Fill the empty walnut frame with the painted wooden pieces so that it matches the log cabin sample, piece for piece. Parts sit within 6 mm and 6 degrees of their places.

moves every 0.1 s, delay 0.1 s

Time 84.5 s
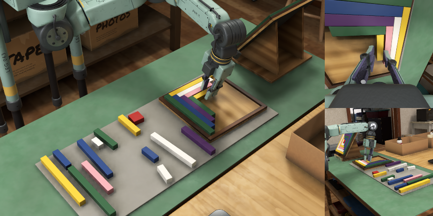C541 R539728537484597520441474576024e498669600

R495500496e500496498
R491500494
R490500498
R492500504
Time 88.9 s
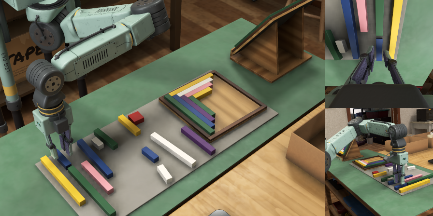C541 R433726470500600500423500436024e494662537

R500511500
R500510500
R500506500
hold
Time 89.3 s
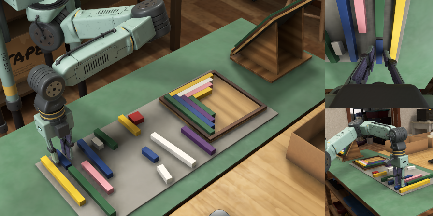C541 R433730470500600500423500436024e495665536

hold
R500500500500500500489
hold
hold
hold
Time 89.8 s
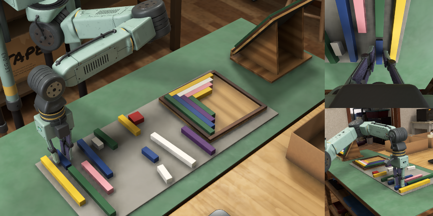C541 R433730470500600500423500436017e495665536

hold
R500500500500500500494
R500494500
R500483500e497490502
